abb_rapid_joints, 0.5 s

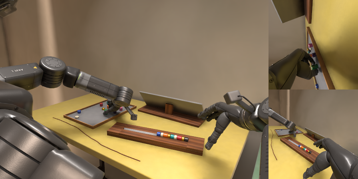R joints 48 53 -9 91 102 -73 -12, 546 -293 134, 1 58 -81, 81 47 35, 96, tips 15 -12 123, 21 106 124, 4 106 125, -13 107 122, -28 104 102. L joints 105 9 -121 59 53 -92 53, 666 244 22, -21 77 -60, -96 -26 0, 8, tips 15 -30 125, 15 -63 126, 6 -44 74, -10 -40 66, -21 -39 59. Torso joints 168. Base. Camera -7 -450 407, 76 59 -27, 61 -79 0
T_ROB_R: MoveAbsJ [47.7,53.1,-9.3,91.4,102.0,-73.2,-11.5], vmax, fine, tool0;
T_ROB_R: g_MoveTo 96.0;
T_ROB_R: Set_thumb [15.0,-12.1,123.1];
T_ROB_R: Set_index [21.1,105.7,124.2];
T_ROB_R: Set_middle [4.0,106.3,125.3];
T_ROB_R: Set_ring [-12.5,106.7,121.6];
T_ROB_R: Set_little [-28.1,104.4,102.2];
T_ROB_L: MoveAbsJ [104.6,9.4,-121.3,59.4,52.9,-91.9,53.1], vmax, fine, tool0;
T_ROB_L: g_MoveTo 8.4;
T_ROB_L: Set_thumb [15.3,-30.2,124.9];
T_ROB_L: Set_index [15.3,-63.2,126.0];
T_ROB_L: Set_middle [6.4,-44.1,73.7];
T_ROB_L: Set_ring [-9.8,-40.3,65.7];
T_ROB_L: Set_little [-21.1,-39.1,59.2];
Set_torso [167.8];
Set_base [0.0,0.0,0.0];

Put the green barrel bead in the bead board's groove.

T_ROB_L: MoveAbsJ [104.5,9.3,-121.3,59.3,52.9,-91.8,53.1], vmax, fine, tool0;
T_ROB_L: g_MoveTo 0.0;
T_ROB_L: Set_thumb [15.1,-35.4,123.2];
T_ROB_L: Set_index [15.6,-56.7,124.5];
T_ROB_L: Set_middle [6.3,-43.1,71.7];
T_ROB_L: Set_ring [-9.8,-40.3,64.2];
T_ROB_L: Set_little [-21.2,-39.1,57.7];
Set_base [0.1,0.1,0.0];
